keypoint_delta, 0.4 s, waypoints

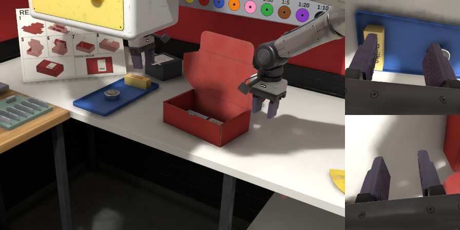R 286 566 1175, -1 100 1, -74 -1 67, 40. L -92 571 1571, 12 99 -8, -56 0 -83, 62. Camera 701, 1 45 89, 100 -3 0

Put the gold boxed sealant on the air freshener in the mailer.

R500500500 L468531576503500500500499503
